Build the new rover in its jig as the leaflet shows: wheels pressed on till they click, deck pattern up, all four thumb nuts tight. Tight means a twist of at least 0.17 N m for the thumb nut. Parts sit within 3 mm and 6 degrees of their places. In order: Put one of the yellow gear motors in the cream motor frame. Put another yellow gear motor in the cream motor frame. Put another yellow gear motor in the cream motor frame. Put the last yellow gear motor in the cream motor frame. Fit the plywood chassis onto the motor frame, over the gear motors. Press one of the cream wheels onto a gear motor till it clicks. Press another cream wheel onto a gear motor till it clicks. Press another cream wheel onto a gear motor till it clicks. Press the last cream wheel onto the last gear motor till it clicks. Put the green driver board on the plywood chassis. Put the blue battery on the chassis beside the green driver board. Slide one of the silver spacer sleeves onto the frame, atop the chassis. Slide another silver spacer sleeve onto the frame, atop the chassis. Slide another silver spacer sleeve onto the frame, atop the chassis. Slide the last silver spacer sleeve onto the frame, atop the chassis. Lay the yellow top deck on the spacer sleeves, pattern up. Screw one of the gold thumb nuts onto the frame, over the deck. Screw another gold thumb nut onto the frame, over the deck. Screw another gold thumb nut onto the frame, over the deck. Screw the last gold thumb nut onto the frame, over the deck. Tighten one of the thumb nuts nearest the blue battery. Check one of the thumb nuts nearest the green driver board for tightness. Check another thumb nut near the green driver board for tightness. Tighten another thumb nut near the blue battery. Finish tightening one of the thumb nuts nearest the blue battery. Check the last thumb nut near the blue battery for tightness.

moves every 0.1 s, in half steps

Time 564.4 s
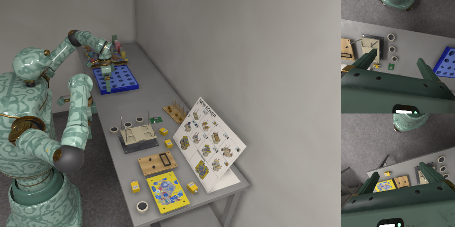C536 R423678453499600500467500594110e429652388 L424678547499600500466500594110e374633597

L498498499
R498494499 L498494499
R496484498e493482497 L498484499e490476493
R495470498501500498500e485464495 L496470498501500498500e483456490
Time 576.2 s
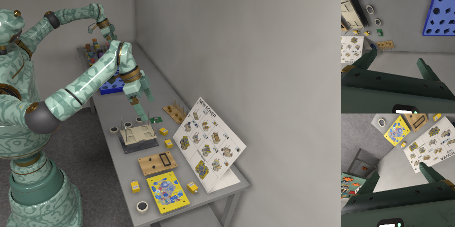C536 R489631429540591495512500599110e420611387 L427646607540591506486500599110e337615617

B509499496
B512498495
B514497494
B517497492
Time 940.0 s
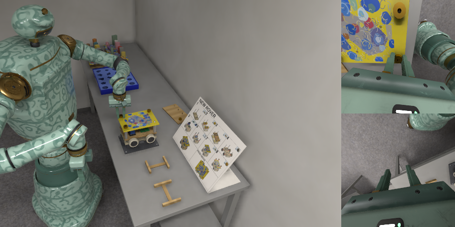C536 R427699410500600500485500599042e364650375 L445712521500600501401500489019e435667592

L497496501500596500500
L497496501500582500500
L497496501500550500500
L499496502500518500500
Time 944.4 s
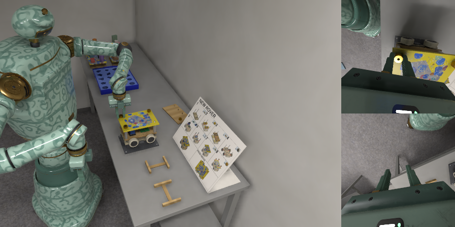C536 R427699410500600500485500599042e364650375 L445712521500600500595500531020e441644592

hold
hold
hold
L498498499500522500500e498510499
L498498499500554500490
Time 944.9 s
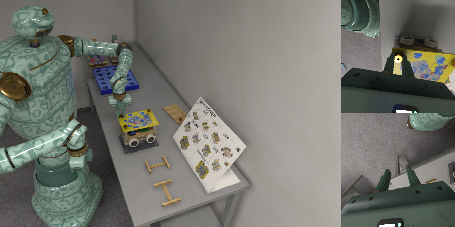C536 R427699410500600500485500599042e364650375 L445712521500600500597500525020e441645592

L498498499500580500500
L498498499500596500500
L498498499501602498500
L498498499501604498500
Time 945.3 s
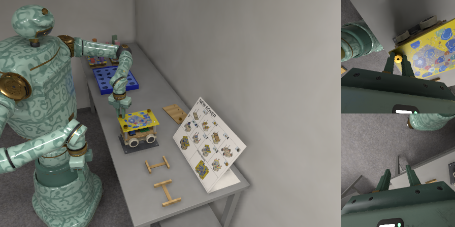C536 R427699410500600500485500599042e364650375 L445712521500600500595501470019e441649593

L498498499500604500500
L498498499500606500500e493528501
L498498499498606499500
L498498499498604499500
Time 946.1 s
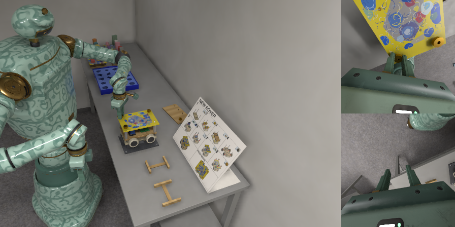C536 R427699410500600500485500599042e364650375 L445712521500600501465500406019e438658593

L498498499500596500500e492526499
L498498499500590500500
L498498499500564500500
L498498499500530500500
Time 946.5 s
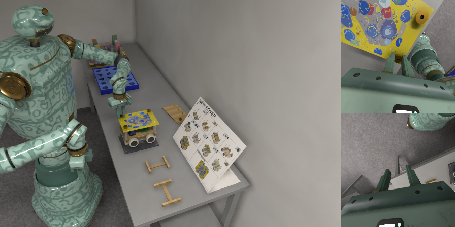C536 R427699410500600500485500599042e364650375 L445712521500600501419500441019e437662592

hold
hold
hold
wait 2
L498498499500500500514
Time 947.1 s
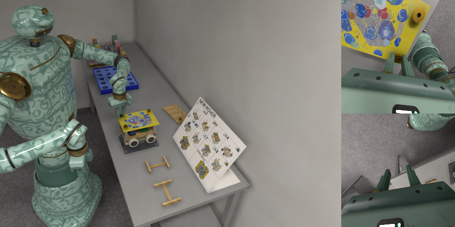C536 R427699410500600500485500599042e364650375 L445712521500600501415500447019e437663592

hold
hold
hold
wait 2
L499486502
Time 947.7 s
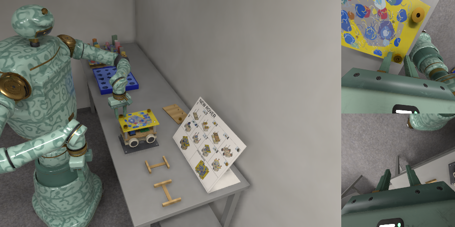C536 R427699410500600500485500599042e364650375 L445712521500600501415500447033e437663592

L499472502500498500500
L502458505500490500500
L508450512500476500500
L516458523500456500500
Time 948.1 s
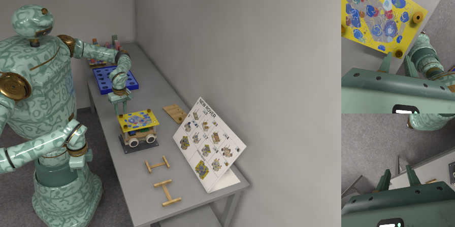C536 R427699410500600500485500599042e364650375 L446704522500600501420500440033e439656594

L522474530499436502500
L529490537500422500500
L532500541500414500500
L531506543500410500500
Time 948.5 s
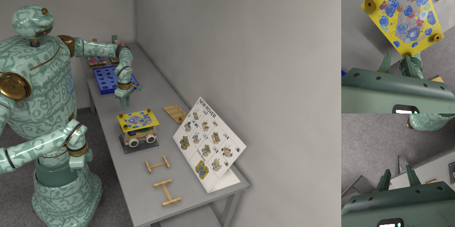C536 R427699410500600500485500599042e364650375 L452701530500600500463500407033e438649601

L531508543500410500500
L532508545500408500500e485494533
L533506544500410500500
L531508543500410500500
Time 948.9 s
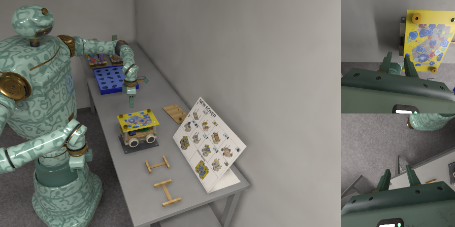C536 R427699410500600500485500599042e364650375 L458703539500600500529500404033e435647607

L533508544500410500500
L533506544500410500500
L531506543500412500500
L528506539501420498500
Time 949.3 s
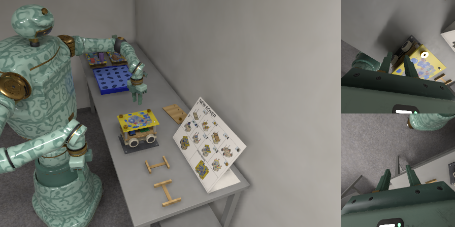C536 R427699410500600500485500599042e364650375 L465704548500600500582500443033e432645612

L524506533501430498500
L516504523500450500500
L509502513500470500500
L506500507500486500500
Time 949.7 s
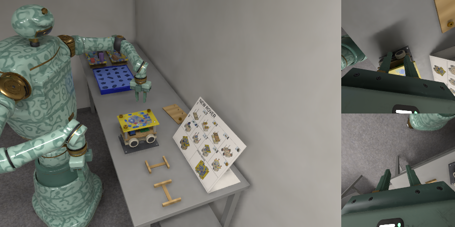C536 R427699410500600500485500599042e364650375 L469705553500600500598500478033e431643615

hold
hold
hold
B501500500
B504499500
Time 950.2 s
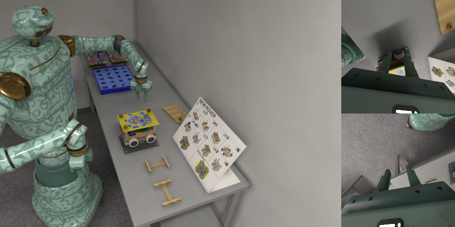C536 R427699410500600500485500599042e365650375 L470705554500600500598500480033e431643615

B508497500
L500500500 B513496500
B517495500
B520494500
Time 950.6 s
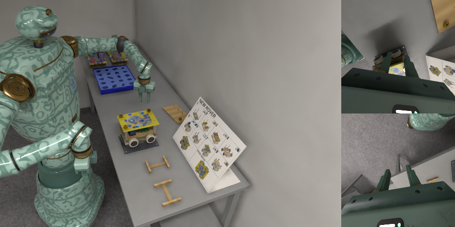C536 R433699407500600500485500599042e369650373 L475705551500600500598500480033e436643613

B523493500
B526492500
B527491500
B528491500
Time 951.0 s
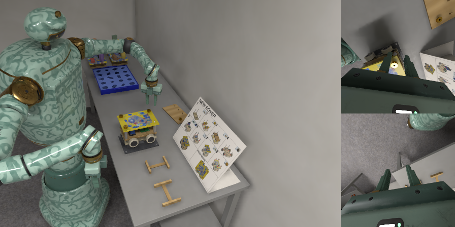C536 R443699403500600500485500599042e379650368 L486705546500600500598500480033e446643608

B528492500
B527492500
B526492500
B523493500
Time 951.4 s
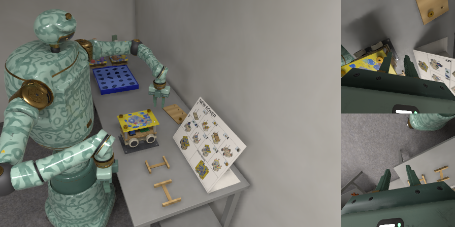C536 R454699398500600500485500599042e391650363 L497706542500600500598500480033e457643603

B520494500
B516495500
B513496500
B508498500
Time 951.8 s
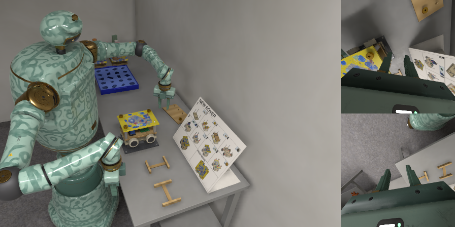C536 R460699395500600500485500599042e398650360 L503706539500600500598500480033e464643600

B504499500
hold
hold
hold
hold
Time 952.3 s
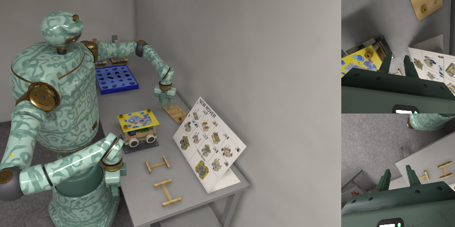C536 R461699395500600500485500599042e399650360 L504705539500600500598500480033e465643600

L502504505500492500505
L507508510500480500500
L514518517500462500500
L519526526500446500500
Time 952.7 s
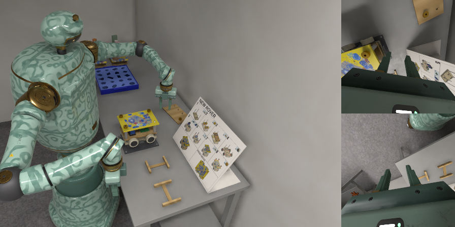C536 R461699395500600500485500599042e398650360 L505707541500600500600500494038e465644600

L524534535500430500500
L528538539498420499500
L532542541498414499500
L532542541500414500500
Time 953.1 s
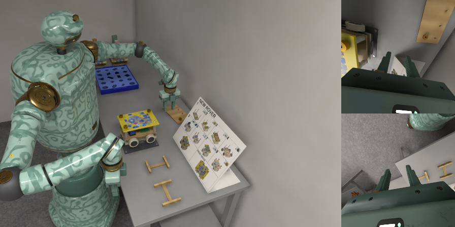C536 R461699395500600500485500599042e398650360 L511716549500600500587500549038e463646602

L530542540500416500500
L530542540498414499500
L529542542498416499500
L529542542500414500500
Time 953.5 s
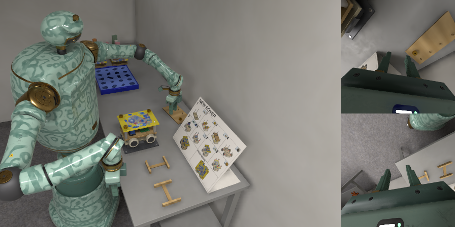C536 R461699395500600500485500599042e398650360 L517725558500600500542500591038e463649601

L532540541500414500500
L530540540500414500500
L528538539500418500500
L527538537500422500500
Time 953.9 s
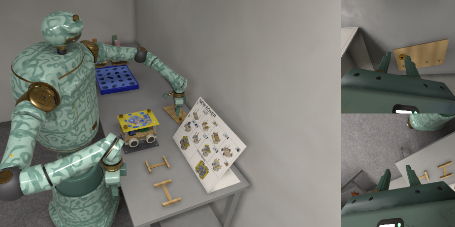C536 R461699395500600500485500599042e398650360 L524734566499600500480500598038e464653598

L523532530499436497500e507508485
L517522521499452497500
L511512514501472498500
L504506506500486500500
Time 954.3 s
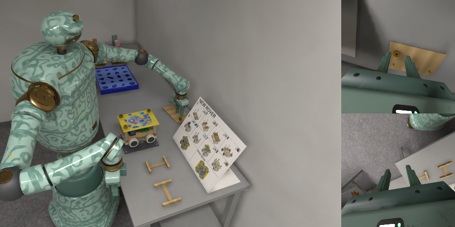C536 R461699395500600500485500599042e398650360 L528739571500600500445500584038e466655595

L501502503
hold
hold
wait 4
L502504501
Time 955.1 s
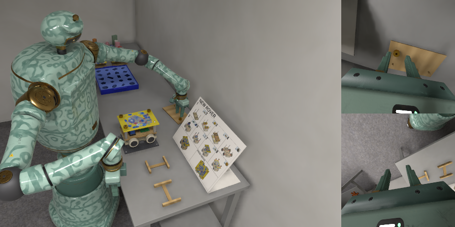C536 R461699395500600500485500599042e398650360 L528740572500600500444500583038e466655595

L502510501
L504520500
L506526501
L506530501
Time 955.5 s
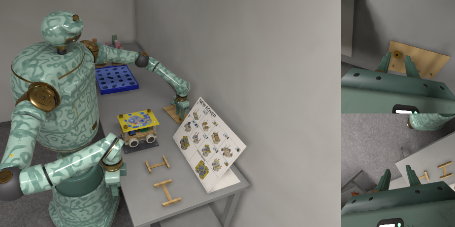C536 R461699395500600500485500599042e398650360 L529743572500600500444500583038e467658592

L504530502
L504522502
L502512501
L500504500
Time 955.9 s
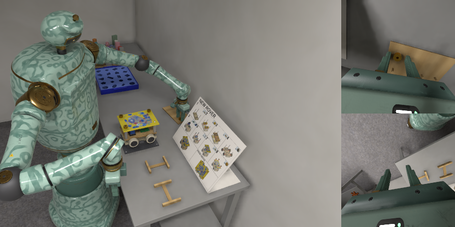C536 R461699395500600500485500599042e398650360 L530748572500600500443500583038e467661588

hold
hold
L500500500500500500471
hold
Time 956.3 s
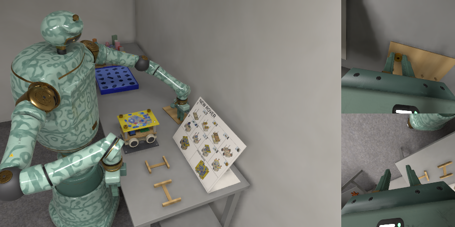C536 R461699395500600500485500599042e398650360 L530749572500600500444500583020e467661588

hold
hold
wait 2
L496488498
L494476493500504500500
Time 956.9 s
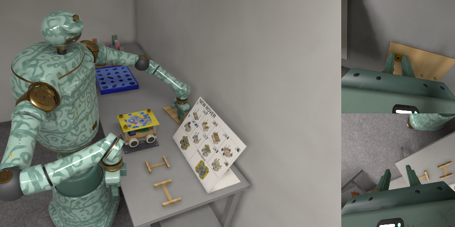C536 R461699395500600500485500599042e398650360 L529747572500600500444500583020e467661589

L487460481500512500500
L476448465500522500500
L465438447500534500500
L455434429500542500500
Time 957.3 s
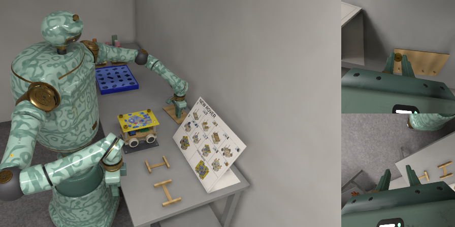C536 R461699395500600500485500599042e398650360 L524736563501600500461500592020e466655595

L449432420502548501500
L446434416501550503500e508464501
L444436411499552502500e511464494
L444436411499554502500
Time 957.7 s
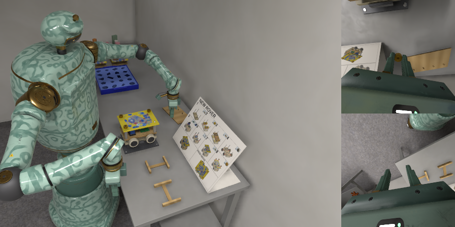C536 R461699395500600500485500599042e399650360 L513723545501600500496500600020e466647597

L445436413499554502500
L445436413499552502500
L445436413500552500500
L445440413502552501500
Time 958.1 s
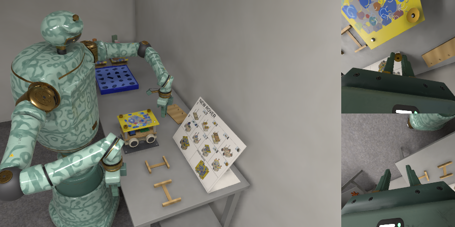C536 R461699395500600500485500599042e399650360 L502709527501600500534500594020e470641592

L450452422501546503500
L458468433499540502500
L471488454500528500500
L482504472500518500500
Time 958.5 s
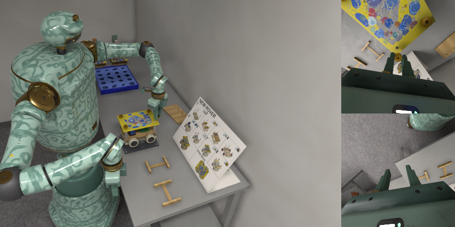C536 R461699395500600500485500599042e399650360 L495704515501600501557499582020e474638584

L491510487
L497508497
L500504500
hold
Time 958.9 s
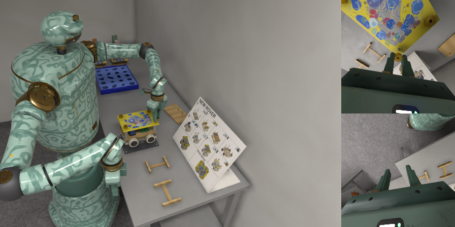C536 R461699395500600500485500599042e398650360 L494706513500600500558500581020e474639582

hold
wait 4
L494502504
L490504507
L489508510
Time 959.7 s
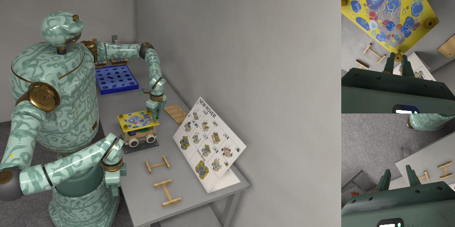C536 R461699395500600500485500599042e398650360 L493707514500600500558500581020e474639583

L489512510
L491516505
L496514500
L500510500
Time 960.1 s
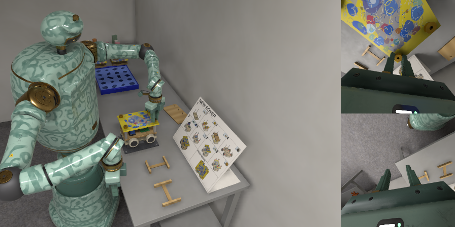C536 R461699395500600500485500599042e398650360 L492710515500600500558500581020e474641584

L500506500
hold
hold
L500504500
L499502502500506500500
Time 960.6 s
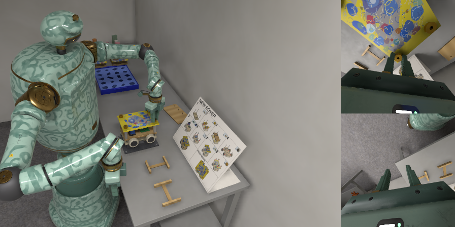C536 R461699395500600500485500599042e398650360 L492710515500600500558500581020e474641584

L499502502500536500500
L499502502500572500500
L500502500500594500500
L500502500500606500500
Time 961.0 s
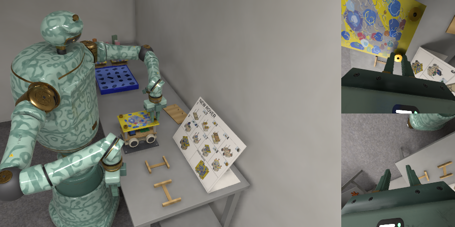C536 R461699395500600500485500599042e398650360 L492710515500600500592500540020e473644584

L500502500500610500500
L499502502501612498500
L499502502501612498500
L499502502500612500500
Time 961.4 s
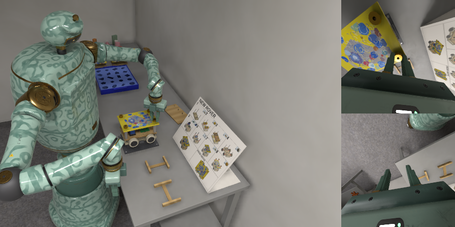C536 R461699395500600500485500599042e398650360 L491710515500600500592500461019e472648585

L499502502498612499500
L500502500499612497500
L499502502501612498500
L499502502501610498500e494528499
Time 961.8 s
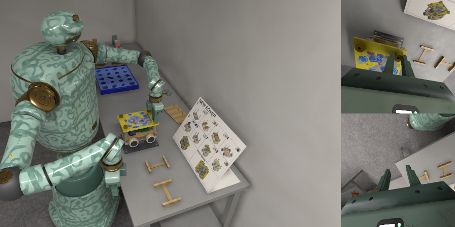C536 R461699395500600500485500599042e398650360 L491710515499600500534500406019e472652585

L499502502500612500500
L499502502500612500500
L499502502499612497500
L499502502498612499500
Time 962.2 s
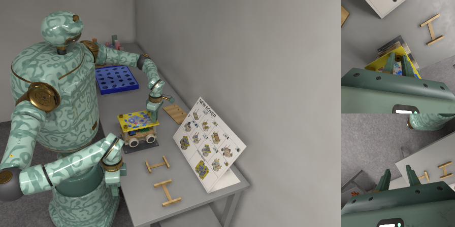C536 R461699395500600500485500599042e399650360 L491710515500600500465500406019e470657584

L499502502500612500500
L499502502501612498500
L500502500501612498500e490530493
L499502502501610498500
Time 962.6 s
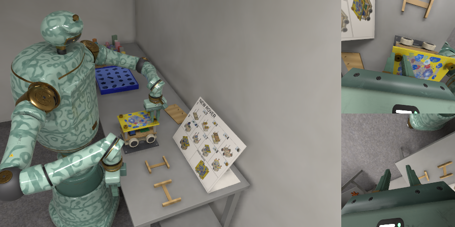C536 R461699395500600500485500599042e398650360 L491710515500600500408500462019e469662583

L499502502500602500500
L499502502500590500500
L499502502500554500500
hold
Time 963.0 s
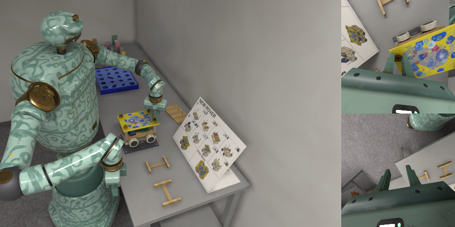C536 R461699395500600500485500599042e398650360 L491710515499600500402499522019e468666582

hold
hold
L500502500500500500511
hold
hold
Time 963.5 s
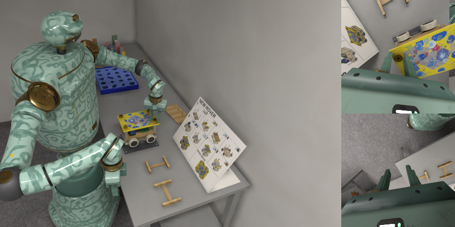C536 R461699395500600500485500599042e398650360 L492710515499600500402499522030e467666582

hold
L499498502500482500500
L499498502500446500500
L500498500500416500500
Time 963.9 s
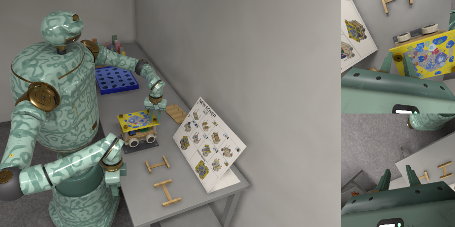C536 R461699395500600500485500599042e398650360 L492710515499600500400499504030e468665583

L500500500500400500500
L500500500500394500500e506484505
L499498502500392500500
L497498501500390500500
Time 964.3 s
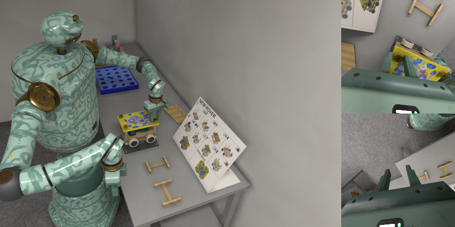C536 R461699395500600500485500599042e399650360 L492710515500600500425500434030e469661584

L498498499499390502500
L498498499499390502500
L500498500500390500500
L500500500500392500500
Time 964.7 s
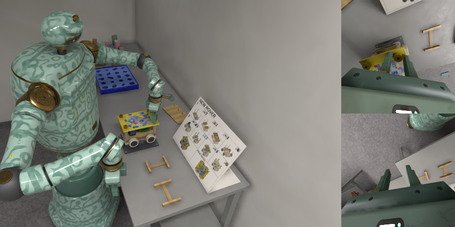C536 R461699395500600500485500599042e399650360 L492710515500600500496500400030e471655585

L500500500499392502500
L499498502499392502500e502486501
L499498502500392500500
L498500499500392500500
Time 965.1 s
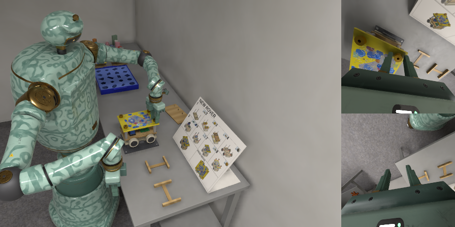C536 R461699395500600500485500599042e398650360 L492710515500600500561500421030e471652585

L498500499499390502500
L500498500499390502500
L500498500499390502500
L500498500499390502500
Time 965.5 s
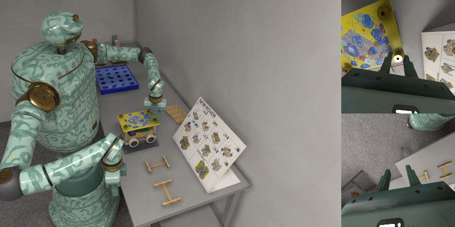C536 R461699395500600500485500599042e398650360 L492710515500600499600500501030e472647585

L500500500501392503500
L500500500502392501500
L498498499500392500500
L497498501500392500500
